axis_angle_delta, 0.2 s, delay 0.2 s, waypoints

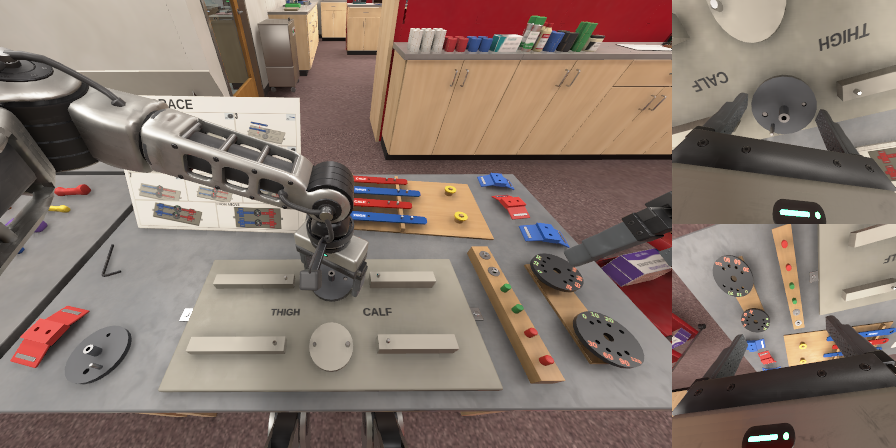R 275 -351 207, 22 0 -97, 0 100 0, 110. L 342 8 40, 0 0 -100, 50 87 0, 96. Base. Head 0 47. Camera 120 0 428, 68 0 -73, 0 -100 0

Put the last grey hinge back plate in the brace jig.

right position: 0.0 0.1 0.0
left position: -0.1 3.2 3.7; rotation: -0.01 -0.01 1.00 5.5
base: 0.0 0.0 0.0
